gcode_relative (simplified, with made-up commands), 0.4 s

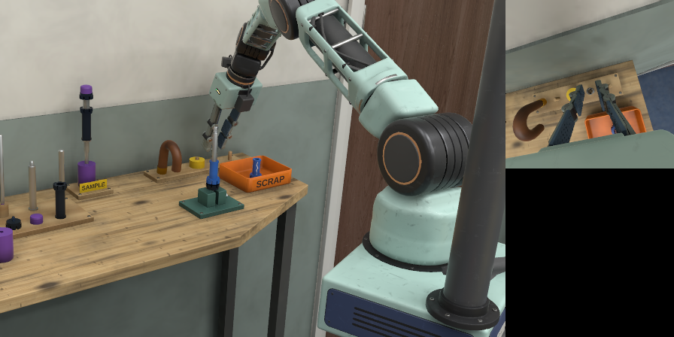R 655 -435 67, 39 -15 -91, -36 -93 0, 29. Camera -251 1000 624, 46 -82 -34, -86 -51 7

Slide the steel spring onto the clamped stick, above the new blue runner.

G91 G1 X0.0 Y0.1 Z-13.3
